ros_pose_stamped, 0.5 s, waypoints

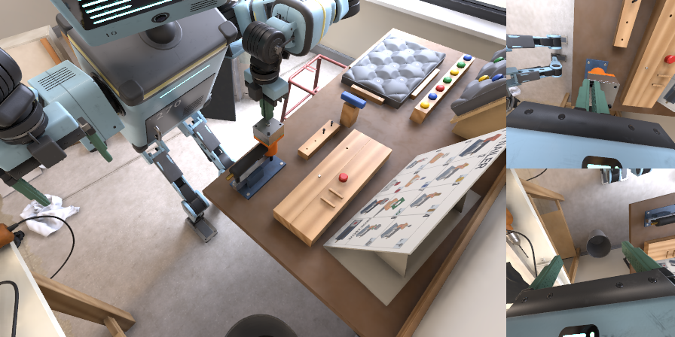R 341 -344 362, 0 0 -100, 0 100 0, 110. L 371 103 189, 0 0 -100, 100 -10 0, 7. Base. Camera 787 -312 768, -45 37 -82, 71 69 -8
right_pose: {position: {x: 0.3407, y: -0.3442, z: 0.3621}, orientation: {x: 0.001, y: 1.000, z: 0.000, w: 0.000}}
right_gripper: {position: 0.1100}
left_pose: {position: {x: 0.3710, y: 0.1026, z: 0.1892}, orientation: {x: -0.740, y: -0.672, z: 0.003, w: 0.000}}
left_gripper: {position: 0.0066}
base: {forward: 0.0000, left: 0.0000, turn_left: 0.000}

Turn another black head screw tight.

right_pose: {position: {x: 0.3402, y: -0.3439, z: 0.3627}, orientation: {x: 0.001, y: 1.000, z: 0.000, w: 0.001}}
left_pose: {position: {x: 0.3699, y: 0.1037, z: 0.1902}, orientation: {x: -0.981, y: -0.196, z: 0.005, w: -0.003}}
left_gripper: {position: 0.0000}
base: {forward: -0.0001, left: 0.0001, turn_left: 0.000}
